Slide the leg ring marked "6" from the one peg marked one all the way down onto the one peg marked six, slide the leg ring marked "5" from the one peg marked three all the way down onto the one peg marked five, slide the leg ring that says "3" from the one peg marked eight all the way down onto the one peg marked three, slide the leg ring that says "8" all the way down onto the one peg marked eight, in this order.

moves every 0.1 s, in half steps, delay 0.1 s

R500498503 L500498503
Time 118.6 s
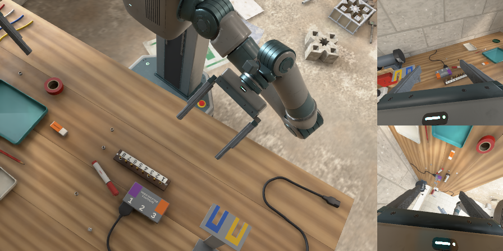C565 R394701382564554445548529583128e343726476 L521690328435547441431496573128e610730364

B499503500
B496512500
B492524500
B487536500
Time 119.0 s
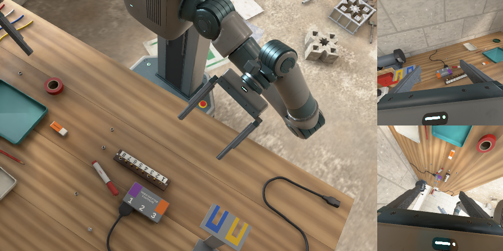C565 R395701381564554445548529583128e345726476 L523690327435548441431496573128e612730363

B484545500
B481553501
B480558501
B479561500
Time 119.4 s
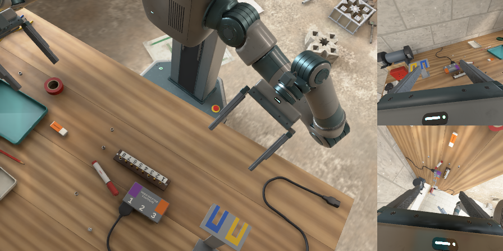C565 R420701372564554445547529583128e370726467 L548690319435547441431496573128e636730355

B479561500
B479559500
B481555501
B483548501
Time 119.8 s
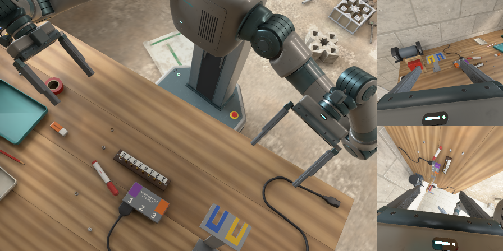C565 R446701363564554445547529583128e395726458 L574690310435547441431496573128e661730346

B487538500
B490527500
B495515500
hold
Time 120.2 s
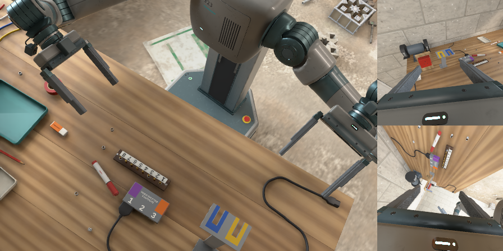C565 R458701359564554445547529583128e406726454 L586690306435547441431496573128e673729342

hold
hold
hold
hold
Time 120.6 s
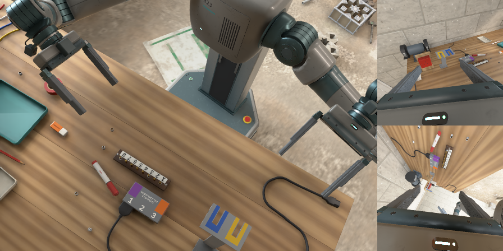C565 R457701359564554445547529583128e407726454 L585690306435548441431496573128e674729342

L503498503
hold
hold
R501502501504504496460
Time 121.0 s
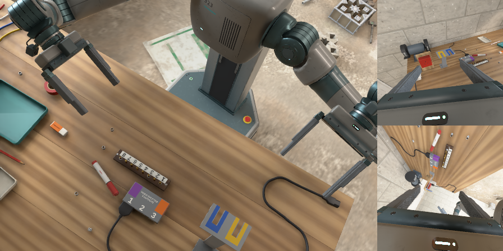C565 R458701359564554445547529583128e407726454 L586690306435547441431496573128e674730342

R504508499511508492460
R509518494524518485460
R513526490539528476480
R520534483554540467500
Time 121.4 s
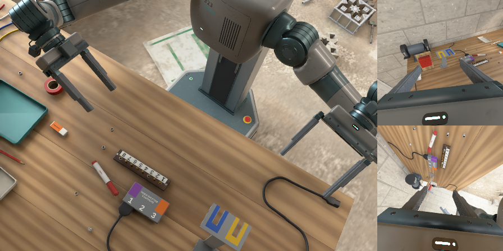C565 R459703358563555446556516582070e407726453 L586690306435547441431496573128e674730342

R524540479567550460500
R529544475574558456500
R530542474578564454500
R531540472580568456500
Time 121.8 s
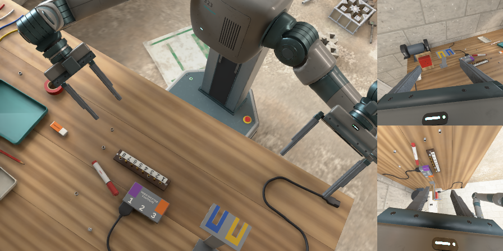C565 R463710354562561451576472559070e408724450 L586690306435547441431496572128e674730342

R531540472580570456500
R532538469580572459500
R532538466578574460500
R530538465577576461500
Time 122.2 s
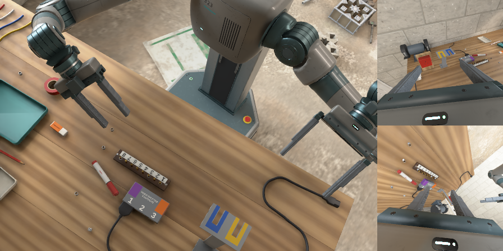C565 R468716349559567456579440514070e409721446 L586690306435547441431496572128e674730342

R532540464575578463500
R530542462574580464500
R532546461574582467500
R530550459573584468500
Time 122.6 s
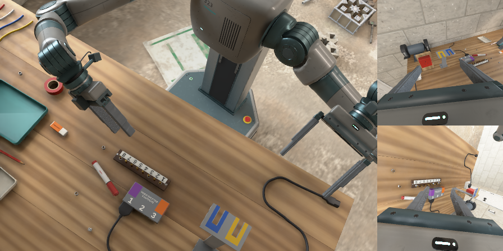C565 R473724342555574462553434448070e412716437 L586690306435548441431496572128e674729342

R529556458571586470500e530494445
R527564457568588473500e532504450
R526570455567590474500
R525578456565590475500
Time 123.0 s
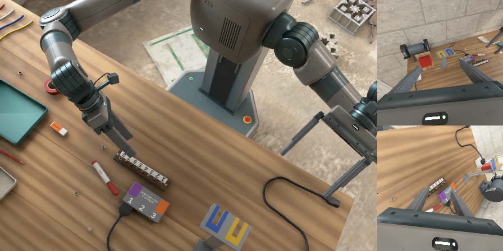C565 R478732335551579467515454413070e416716431 L586690306435547441431496572128e674729342

R522582456563588478500
R519580462554580481500
R516572468544568485500
R510556479533550491500
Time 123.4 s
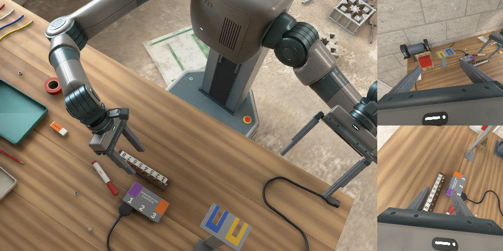C565 R482747327546584472463490408070e422718422 L586690306435548441431496572128e674729342

R507540487521534493500
R503522494511520497500
hold
hold
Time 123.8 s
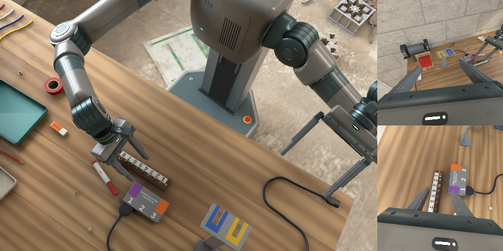C565 R482752325544586473449500414070e424719420 L586690306435547441431496573128e674729342

R500498503500500500500
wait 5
R500496506
hold
hold
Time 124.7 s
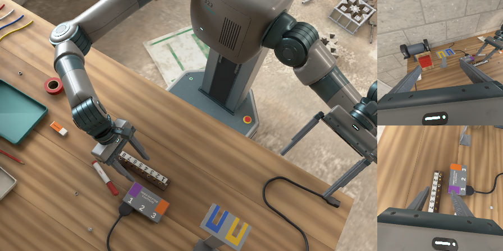C565 R482752326544586474449500414070e424719420 L586690306435547441431496573128e674729342

hold
hold
R507498499500500500460
R514498495500500500460
R530498488500500500468
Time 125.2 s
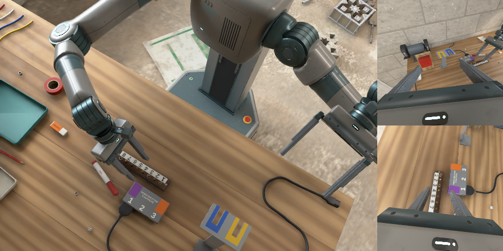C565 R483752325544586474449500414034e425719419 L585690306435547441431496573128e674729342

R544498479
R560498470
R571498464
R567498466500502500500
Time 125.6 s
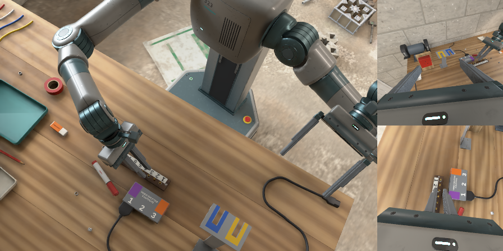C565 R489752322544586474449500414018e428719415 L586690306435547441431496573128e674729342

R558500471
R541508482
R526520489
R513534496499500501500
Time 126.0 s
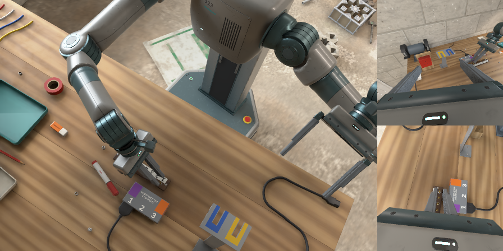C565 R499753317544586474448501414018e434718409 L586690306435548441431496573128e674729342

R506544500
R503540503
R500530503
hold
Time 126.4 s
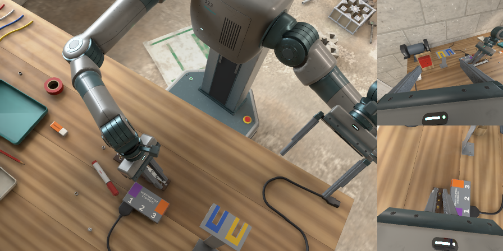C565 R500760316544586474448500414018e436722409 L585690306435548441431496573128e674729342

R500506503
hold
R500500503
L500498503
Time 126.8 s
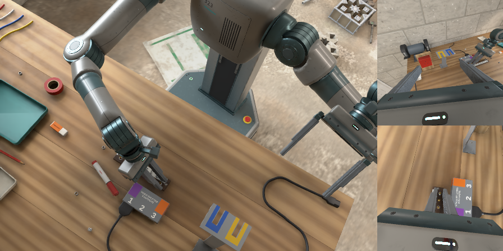C565 R500761316543586473448500414018e436723409 L586690306435547441431496573128e674729342

hold
R500498503500500500482
hold
hold
hold
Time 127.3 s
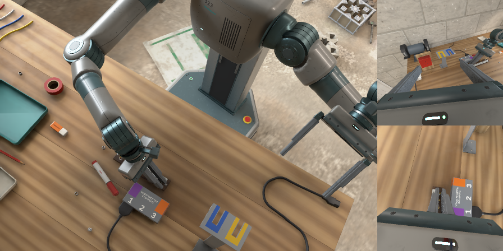C565 R500761316543586474448500414009e436723409 L586690306435547441431496573128e674729342

R500492503
R500482503
R500468503
R500452503
R497448503
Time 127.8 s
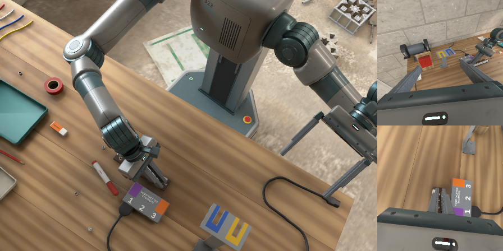C565 R500759316544586474448500415009e436721409 L586690306435547441431496573128e674729342

R496456504
R487474510
R471486519
R447492535
